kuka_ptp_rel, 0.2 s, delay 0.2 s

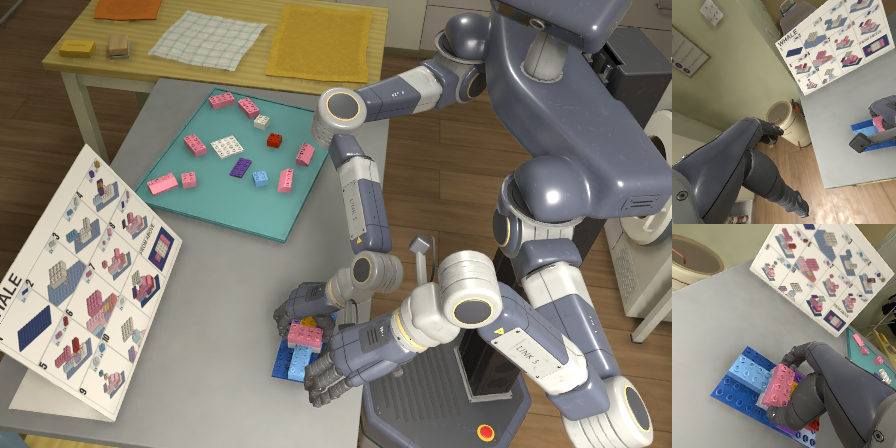R joints -30 88 -109 63 62 -87 118, 435 187 42, 1 1 -100, 95 -32 0, 57, tips 14 11 124, 24 83 125, 7 83 124, -10 43 56, -22 42 51. L joints 89 81 -49 108 84 -96 13, 391 405 280, 0 0 -100, -100 0 0, 96, tips 15 12 123, 21 -106 124, 4 -106 125, -13 -107 122, -28 -104 102. Torso joints 548. Base. Camera 508 794 1034, -13 -66 -74, -99 13 5

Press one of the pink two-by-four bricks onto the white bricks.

R: PTP_REL {A1 -0.05, A2 0.08, A3 0.12, A4 -0.16, A5 0.03, A6 -0.07, A7 -0.19}
R: GRIP(60.6)
R: SET_thumb({thumb_x -0.5, thumb_y -12.2, thumb_z 1.0})
R: SET_index({index_x 0.5, index_y 8.3, index_z 0.5})
R: SET_middle({middle_x 0.0, middle_y 7.4, middle_z 0.7})
